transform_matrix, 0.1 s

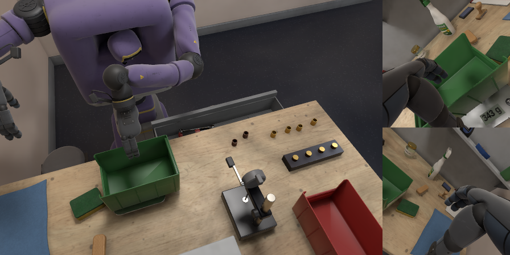R 480 -306 323, 0 -1 -100, 100 0 0, 83, tips 17 -11 104, 26 92 107, 7 92 107. L 530 -47 171, -10 1 -100, -100 -1 10, 83, tips 17 13 103, 26 -91 107, 7 -91 107. Camera 1024 0 848, -57 18 -80, 31 95 -1
right matrix: 0.000 1.000 -0.004 0.480 1.000 0.000 -0.008 -0.306 -0.008 -0.004 -1.000 0.323; gripper: 0.083; thumb: 0.017 -0.011 0.104; index: 0.026 0.092 0.107; middle: 0.007 0.092 0.107
left matrix: 0.009 -0.995 -0.099 0.530 -1.000 -0.010 0.007 -0.047 -0.007 0.099 -0.995 0.171; gripper: 0.083; thumb: 0.017 0.013 0.103; index: 0.026 -0.091 0.107; middle: 0.007 -0.091 0.107

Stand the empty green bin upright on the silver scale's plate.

right matrix: 0.000 1.000 -0.004 0.481 1.000 0.000 -0.009 -0.306 -0.009 -0.004 -1.000 0.323
left matrix: 0.009 -0.995 -0.102 0.521 -1.000 -0.009 0.006 -0.031 -0.007 0.102 -0.995 0.212; thumb: 0.017 0.012 0.103; middle: 0.007 -0.092 0.106
